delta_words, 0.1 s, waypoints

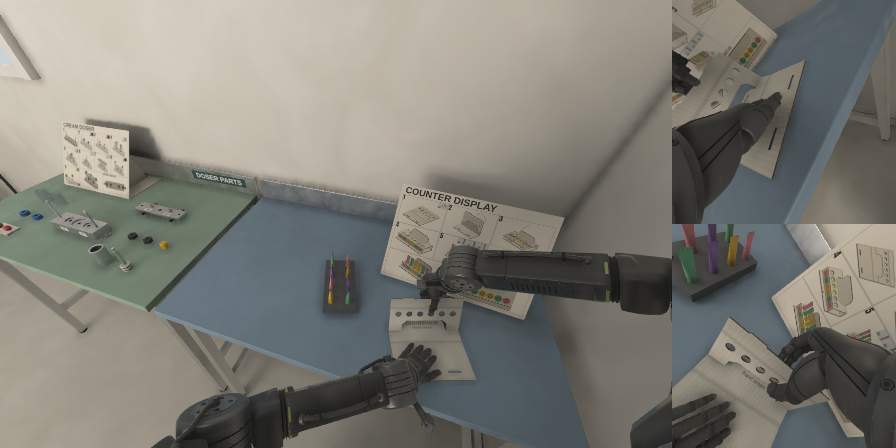R 237 587 379, 0 97 -26, 0 26 97, 30, tips 13 18 104, 20 61 105, 5 61 105, -8 34 55, -18 33 50. L 181 699 234, 0 100 0, -71 0 -70, 25, tips 46 -87 62, 22 -121 81, 4 -130 85, -15 -122 82, -33 -103 71. Base. Camera 690, 0 65 76, 100 0 0

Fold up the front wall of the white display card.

R up 1 near 2 tipaway 0 close 1t500500500i501499500m500498499r500500500l501500500 L left 4 down 8 away 1 tipnear 2 ccw 1 tipleft 2 close 15i499501501m495520517r500500500l500499500 B500500500
